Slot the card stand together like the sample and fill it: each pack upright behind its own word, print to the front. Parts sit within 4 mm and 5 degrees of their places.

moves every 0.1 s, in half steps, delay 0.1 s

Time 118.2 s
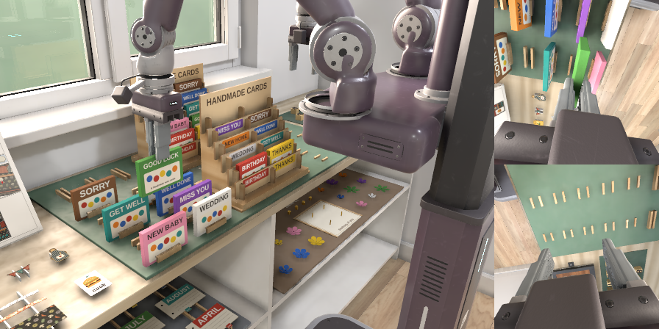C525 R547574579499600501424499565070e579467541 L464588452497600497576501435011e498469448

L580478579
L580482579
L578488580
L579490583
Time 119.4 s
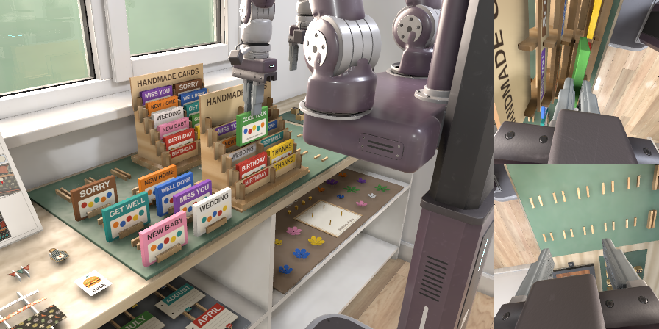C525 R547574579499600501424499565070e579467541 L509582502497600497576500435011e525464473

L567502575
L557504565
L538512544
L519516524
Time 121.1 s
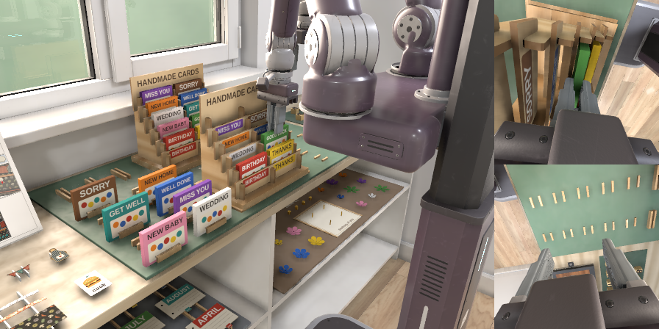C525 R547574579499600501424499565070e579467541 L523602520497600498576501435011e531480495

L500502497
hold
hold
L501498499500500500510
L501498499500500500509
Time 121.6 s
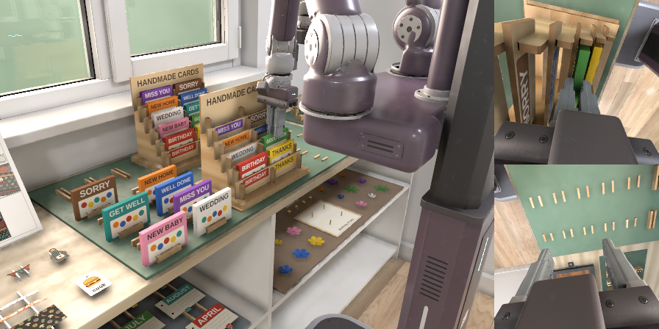C525 R547574579499600501424499565070e579467541 L523603520497600498576501435011e530481496

hold
hold
L501488496
L505466491
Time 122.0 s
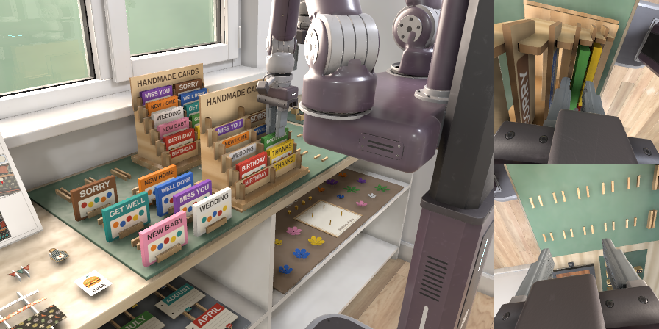C525 R547574579499600501424499565070e579467541 L523603520497600498576501435020e531480496

L507456484
L502460472
L483472454
L456486433
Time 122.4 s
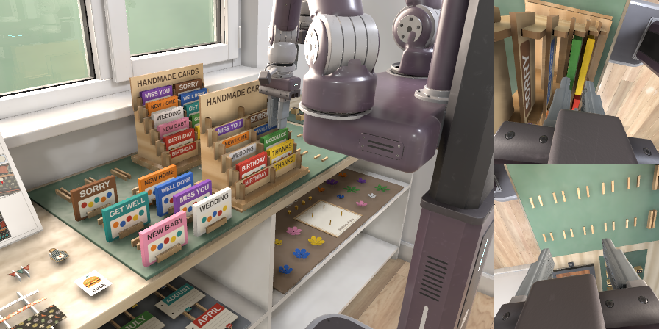C525 R548574579499600501424499565070e579467541 L523595516497600498576501435020e531473489

L436496420
L427498411
L427498411
L428498410
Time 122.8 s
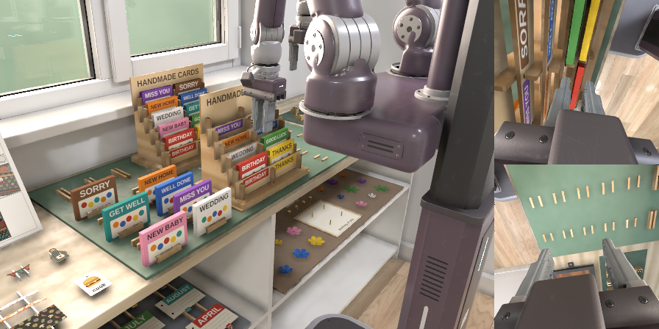C525 R547574579499600500424499565070e579467541 L512594502498600499576501435020e523471482

L428500410
L428500410
L428502410499500501516
L431502407
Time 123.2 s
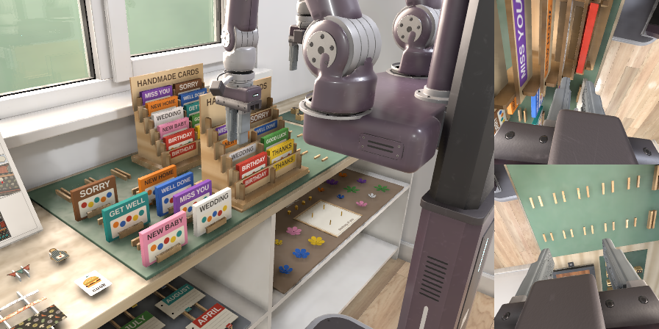C525 R547574579499600501424499565070e579467541 L497595483498600499576501435020e510470471

Re500498500 L433504408e457508432
L435504405
L437506404497500500500
L438508403
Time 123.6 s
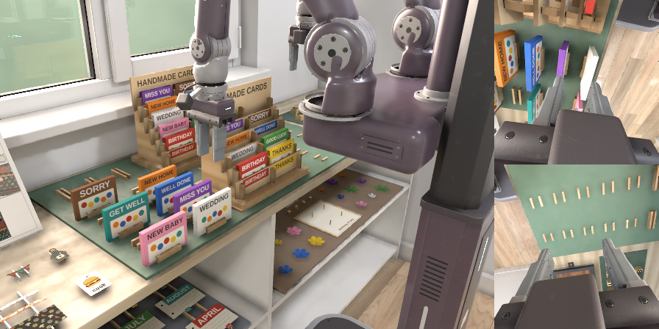C525 R547574579499600501424499565070e579467541 L483597463497600499576501435036e500472457

L441512402
L445514401
L449520405
L458528416
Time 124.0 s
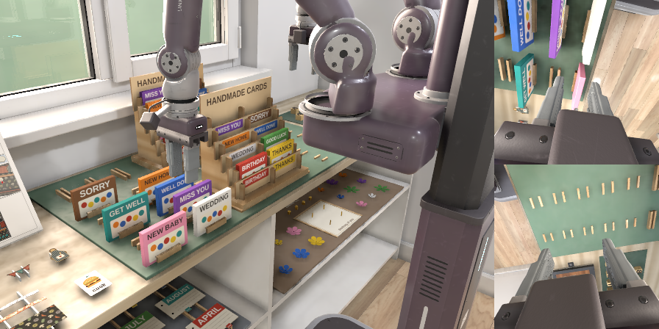C525 R547574579499600501424499565070e579467541 L471600443498600498576500435036e491475442

L469530440
L481528468
L491520486
L498510496
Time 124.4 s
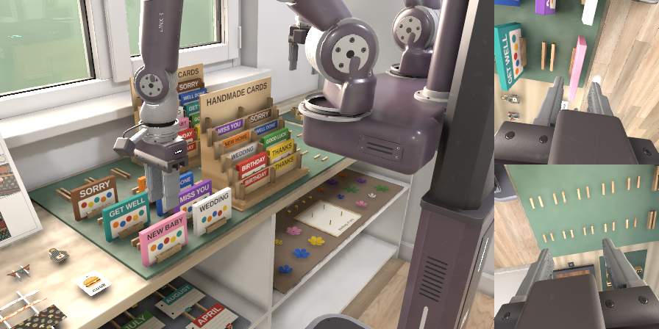C525 R547574578499600501424499565070e579467541 L464606430498600498576500435036e484482433

hold
hold
hold
L500520500
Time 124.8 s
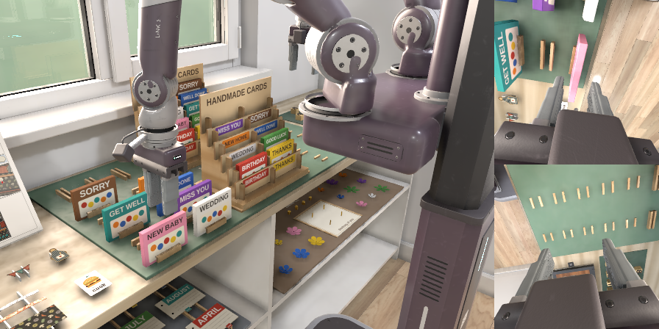C525 R547574579499600501424499565070e579467541 L464608430498600497576500435036e483483433

L500540500
L500542500
L501530499
L501514499
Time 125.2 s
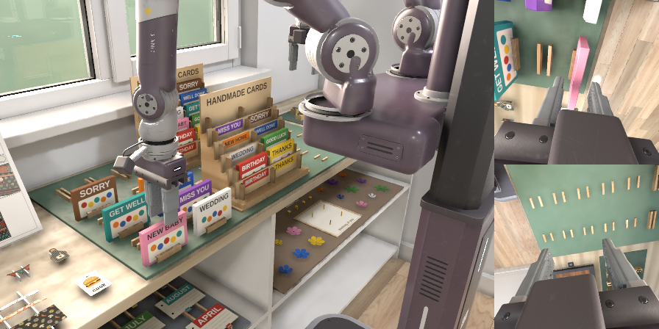C525 R547574579499600501424499565070e579467541 L463614430498600497576500435036e480489432

hold
L503498500
L503498500500500500464
hold
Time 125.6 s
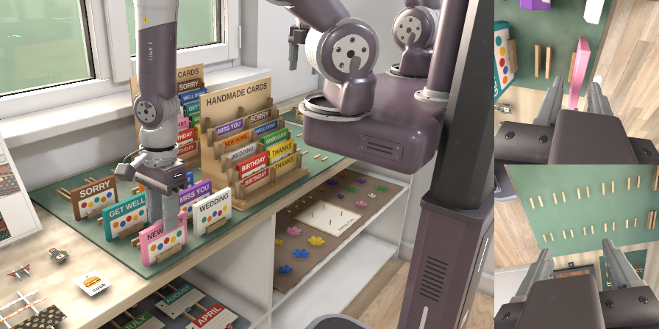C525 R547574578499600501424499565070e579467541 L463617430498600497576500435036e479491432

hold
hold
L503494500
L504478498
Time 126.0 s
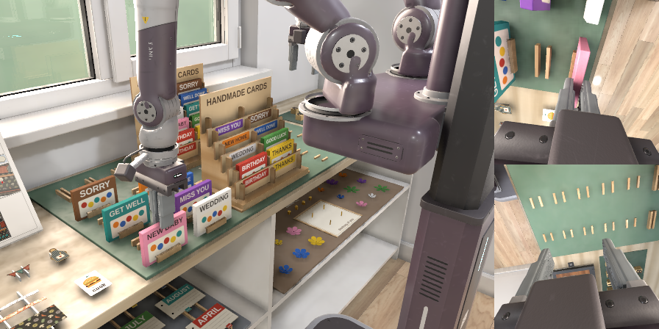C525 R547574579499600501424499565070e579467541 L463616430498600497576500435011e479491432

L506458497
L506434497
L506418500
L507410510500500500500
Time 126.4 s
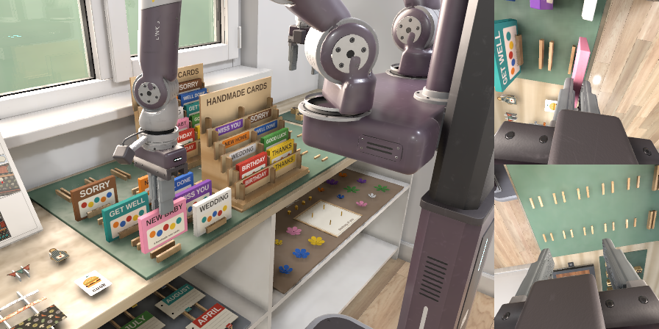C525 R547574578499600501424499565070e579467541 L464606429497600497576500435011e483484432

L512412525
L521430550
L532454574
L539468590
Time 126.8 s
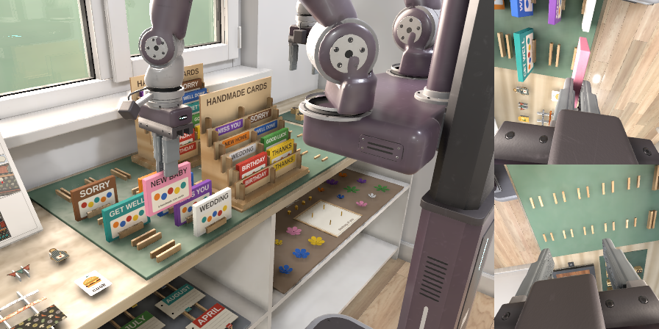C525 R547574578499600501424499565070e579467541 L467590437497600497576500435011e496470437

L542474595
L545478595
L548482595
L552484593
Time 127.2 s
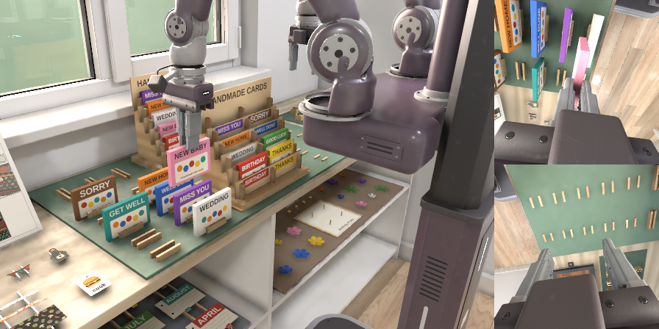C525 R547574579499600501424499565070e579467541 L476585456497600496576500435011e505465449

L556486592
L560490590
L565492589
L567496586
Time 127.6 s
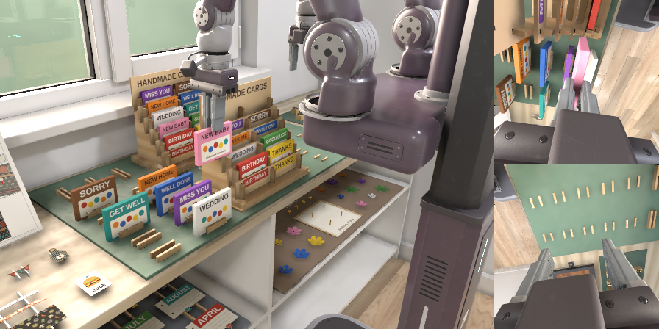C525 R547574579499600501424499565070e579467541 L487583476497600496576500435011e513463459

L569498582
L561500572
L552504561
L535512542
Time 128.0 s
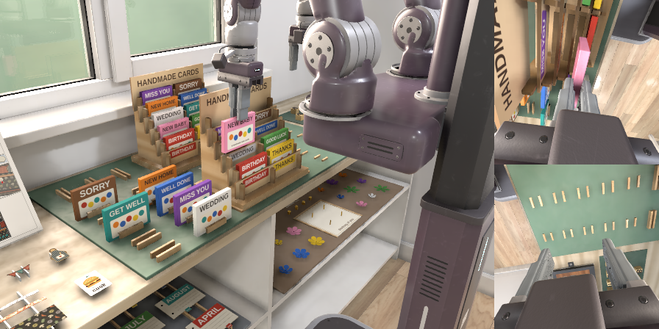C525 R547574579499600501424499565070e579467541 L500583492497600497576500435011e521463467

L518516522
L506512508
hold
hold
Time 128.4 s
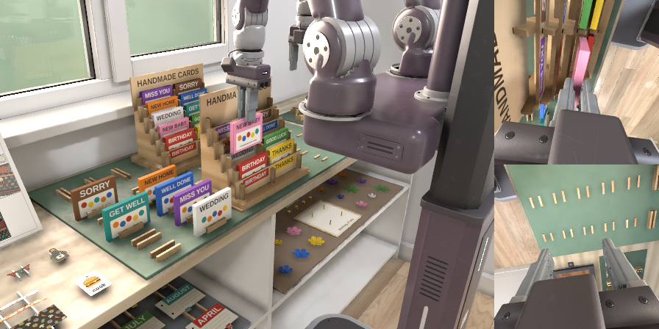C525 R547574579499600501424499565070e579467541 L504585497498600497576500435011e522465472

hold
L499518499
L496538502
L496552502
L500556500
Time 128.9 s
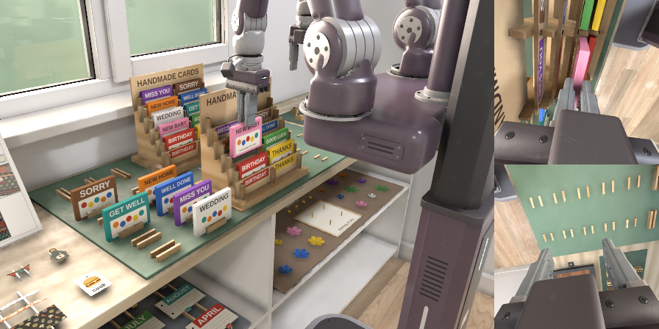C525 R547574579499600501424499565070e579467541 L503589497498600497576500435011e520468476

L501550499
L503538497
L501528499
L501520499
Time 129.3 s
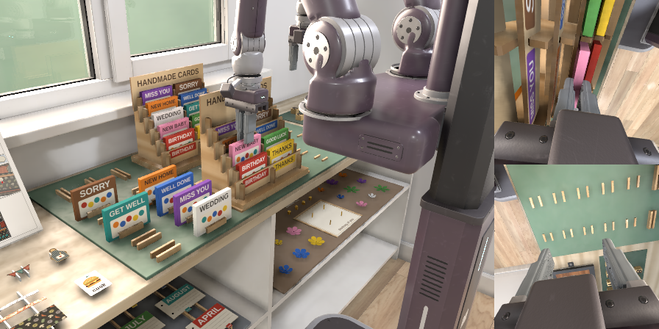C525 R547574579499600501424499565070e579467541 L503600497498600497576500435011e515476483

L500512497
hold
hold
L501498499
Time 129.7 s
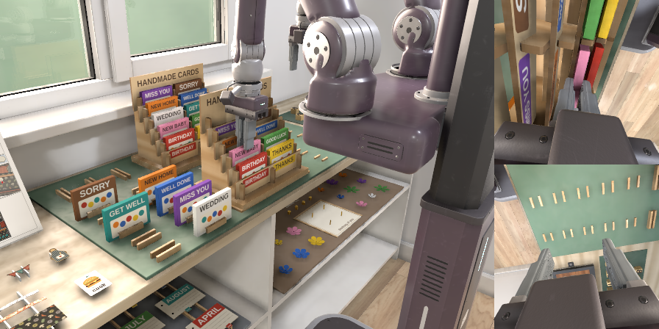C525 R547574579499600501424499565070e579467541 L503603497498600498576500435011e513478485

L501498499500500500510
L501498499500500500509
hold
hold
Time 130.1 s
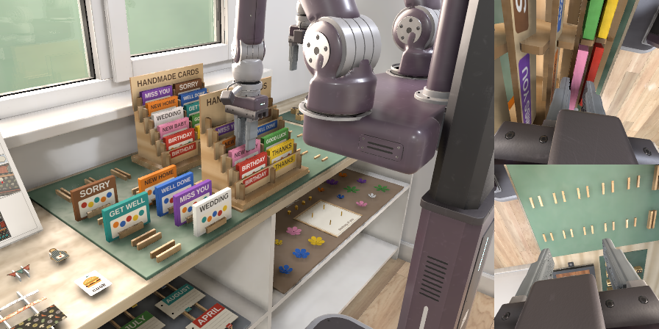C525 R547574579499600501424499565070e579467541 L503603497498600498576500435020e513478485

L501496499
L506478494
L507460490
L505456480
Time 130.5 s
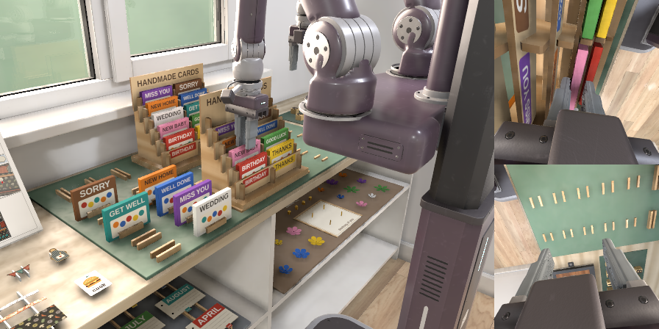C525 R547574579499600501424499565070e579467541 L503602497498600498576500435020e514477484

L496464466
L472480446
L447492428
L433498420
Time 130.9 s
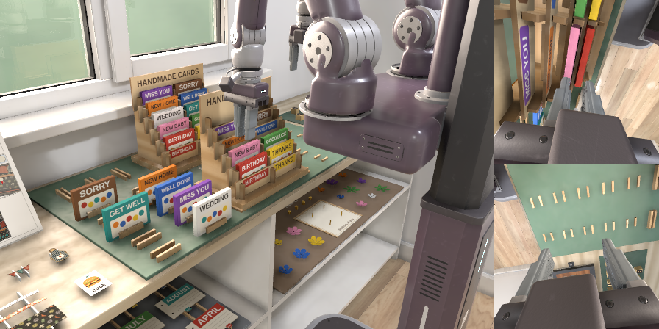C525 R548574579499600501424499565070e579467541 L502594490498600498576500435020e515470475

L424500420499500501516
L419504423
L412506430
L408508437
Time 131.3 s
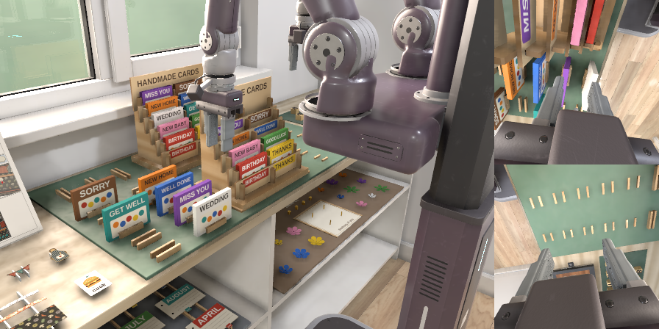C525 R547574579499600501424499565070e579467541 L486595474498600498576500435036e504471464

L405510443
L401512447
L400514449
L400516452
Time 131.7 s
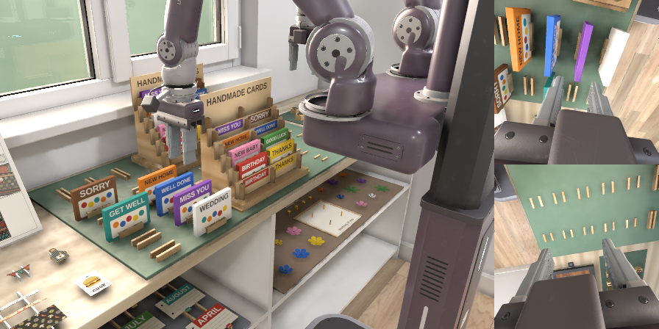C525 R547574579499600501424499565070e579467541 L463598461498600498576500435036e490477453

L401518456
L413526461
L430532469
L457532481
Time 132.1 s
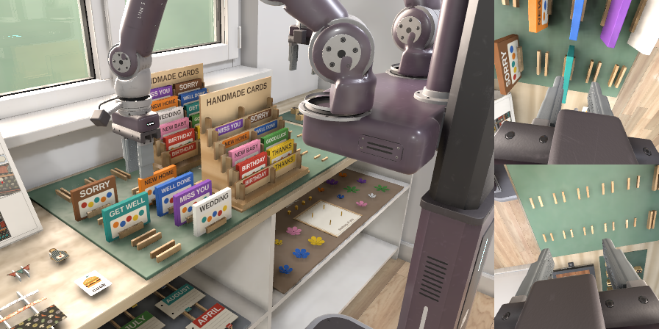C525 R547574579499600501424499565070e579467541 L446602453498600498576500435036e482484448

L481526491
L494516497
hold
hold
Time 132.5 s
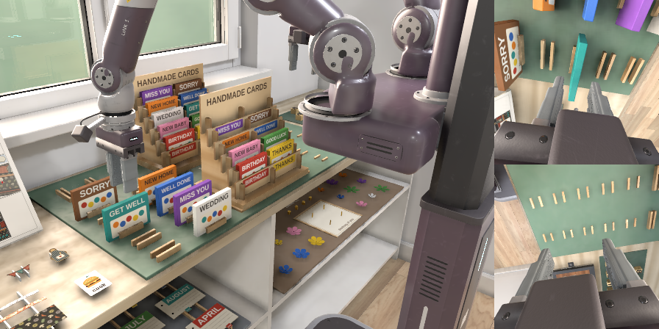C525 R547574579499600501424499565070e579467541 L440607450498600497576500435036e477490447

hold
hold
L503520500
L503540500
L501544499
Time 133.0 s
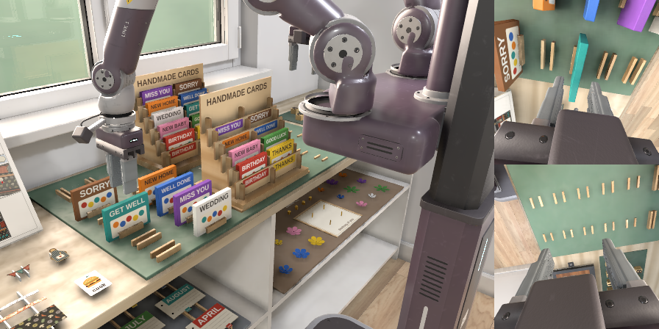C525 R547574579499600501424499565070e579467541 L440611450497600497576500435036e476494447

L501532499
L501516499
hold
L503498500
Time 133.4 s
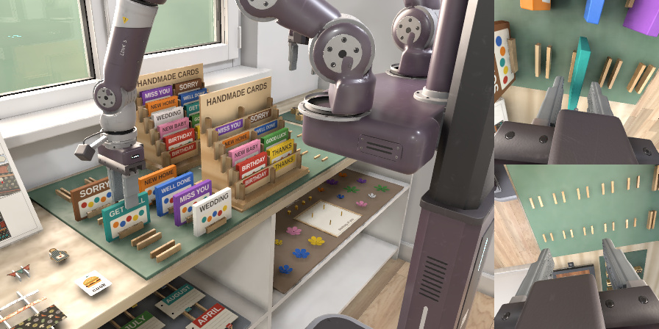C525 R547574579499600501424499565070e579467541 L440616450497600497576500435036e474497447

L503498500500500500464
hold
hold
hold
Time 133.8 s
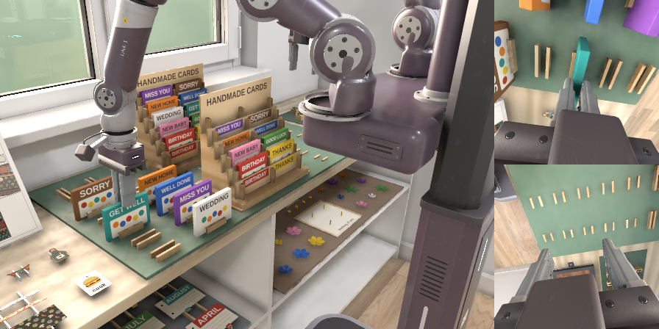C525 R547574579499600501424499565070e579467541 L440617450497600497576500435011e474497447

L503494500
L503476500
L503452500
L500426500
L504408501
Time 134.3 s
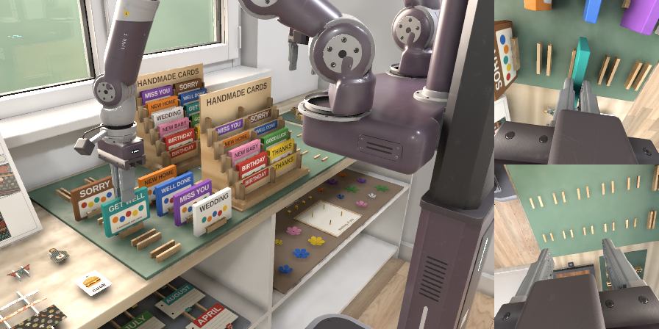C525 R547574579499600501424499565070e579467541 L440610450497600497576500435011e478491447

L517402508
L534406519500500500500
L559424534501500501500
L580442546
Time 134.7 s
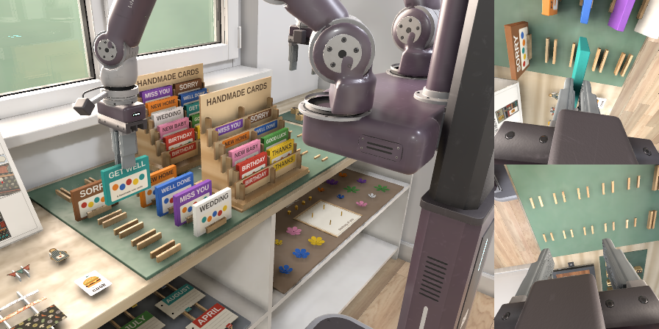C525 R547574578499600501424499565070e579467541 L443593452496600497576501435011e486479447

L592454551503500500500
L596458553503500500500
L595462554504500501500
L595464557
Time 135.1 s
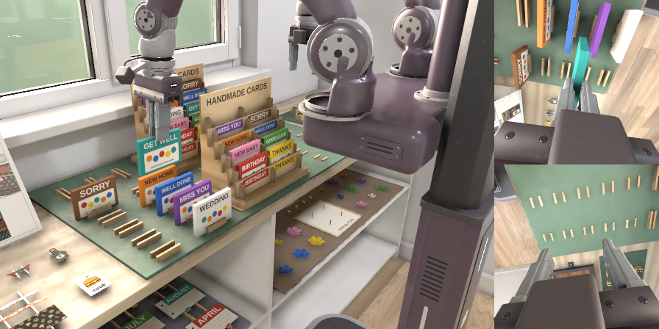C525 R547574579499600501424499565070e579467541 L461582462495600499576503435011e502467451

L591470564
L588478570
L584488577503500500500
L579494583
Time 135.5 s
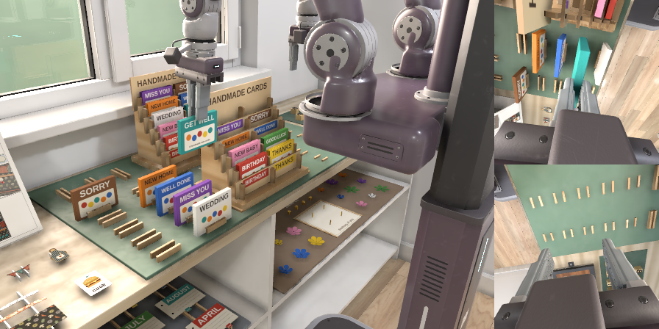C525 R547574579499600501424499565070e579467541 L480576475494600499576504435011e516461455

L577496584
L577498587
L577500587
L577500587
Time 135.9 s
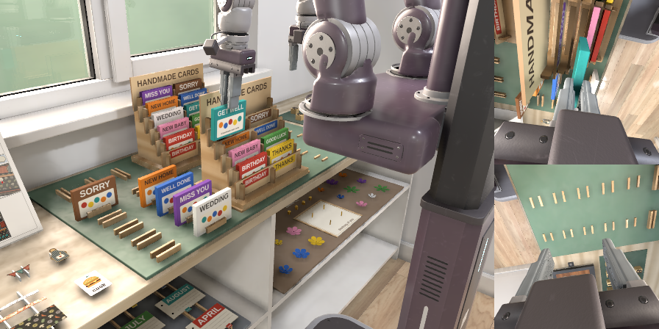C525 R547574579499600501424499565070e579467541 L496575493493600500576505436011e524461463

L576498589
L574500584
L569502579
L560504568
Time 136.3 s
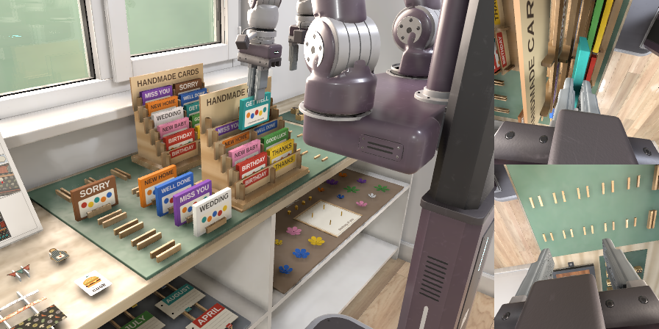C525 R547574579499600501424499565070e579467541 L511575511493600500576505436011e531463472

L539510546
L520516525
L507512510
hold
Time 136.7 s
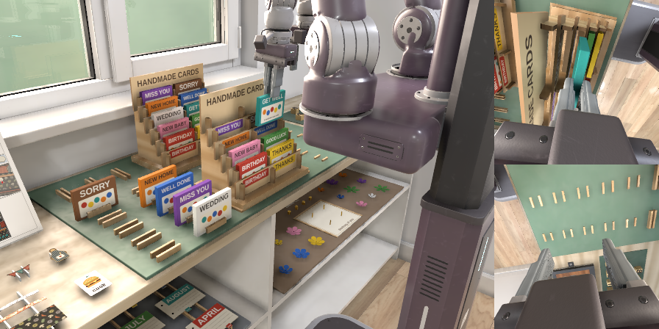C525 R547574579499600501424499565070e579467541 L520578522494600500576505435011e534466479

hold
hold
L499518499
L496538502
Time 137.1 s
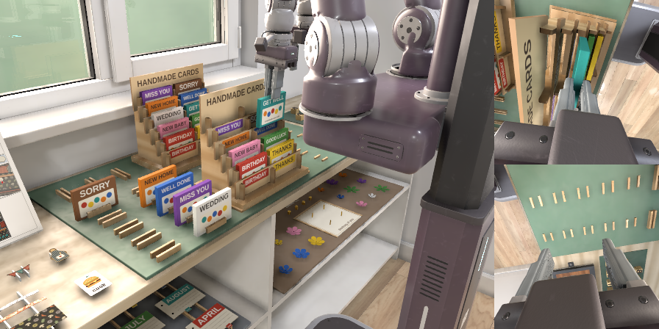C525 R547574579499600501424499565070e579467541 L520579522494600501576505435011e534466480

L496552502
L497556500
L500550497
L501538499
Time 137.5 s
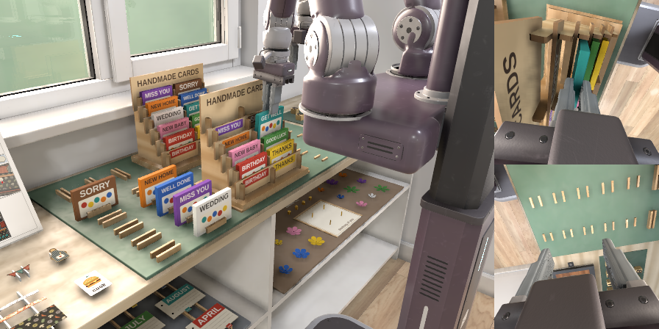C525 R547574579499600501424499565070e579467541 L519590523494600500576505435011e532472487

L501528499
L499520499
L500510497
hold
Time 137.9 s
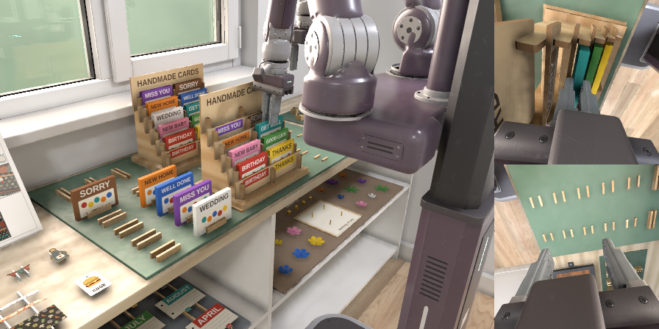C525 R547574579499600501424499565070e579467541 L519596523494600501576505435011e531477491

hold
hold
L500498497500500500510
L500500497500500500509
hold
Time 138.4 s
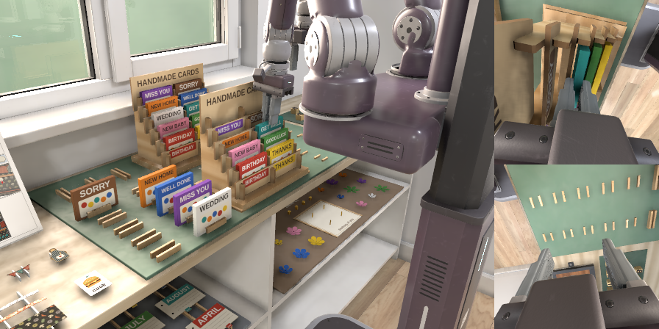C525 R547574579499600501424499565070e579467541 L519596523494600501576505435021e531477492

hold
L503486497
L507466493
L507456484
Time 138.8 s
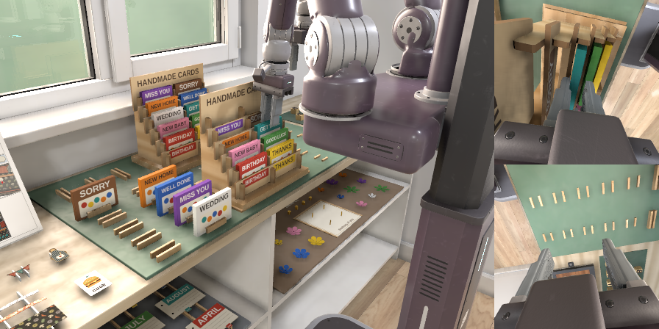C525 R547574579499600501424499565070e579467541 L519595523494600501576505435020e531476491

L502458472e505468469
L482472452499500499500e489472468
L456486433e472480465
L436496420497500497500e459486461
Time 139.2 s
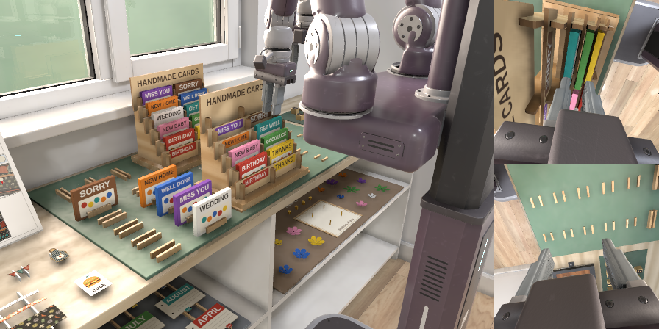C525 R548574579499600500424499565070e579466542 L518587516494600501576505435020e529468482

L428498413e454488459
L427500409e452490457
L428500410497500500500e451494456
L430502408e451498456
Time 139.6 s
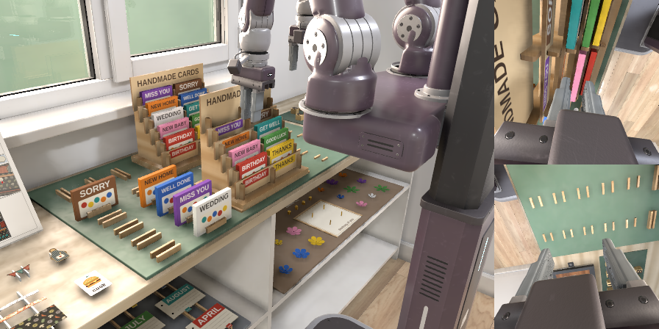C525 R547574579499600501424499565070e579466542 L504587500496600500576503435020e522466475

L431504407497500500500e452500455
L435510405497500500516e449506455
L442516404497500500500
L458528402
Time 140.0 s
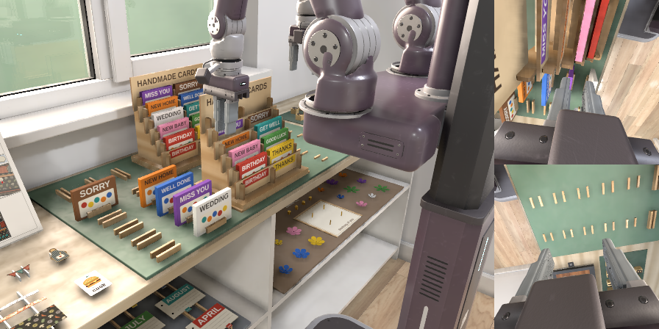C525 R547574579499600501424499565070e579466542 L490589481497600499576501435022e511466465

L476542403
L494556414497500500500
L507562435
L512556456
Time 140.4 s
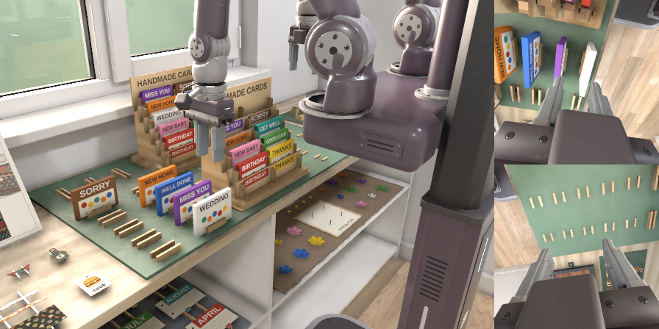C525 R547574579499600501424499565070e579466541 L484598462498600498576501435036e499472457

L509542479
L504524493
L501508499
hold
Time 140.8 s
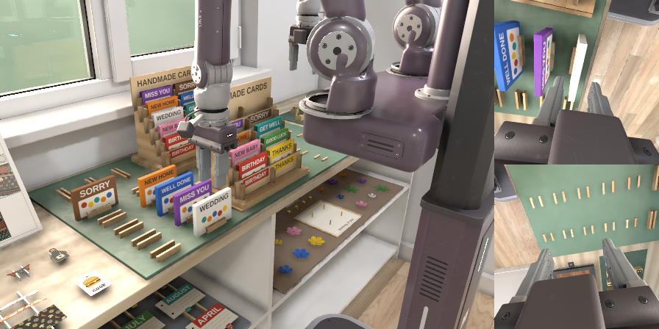C525 R547574579499600501424499565070e579466541 L486607456498600498576500435036e499482453

hold
hold
L500522497
L500542497
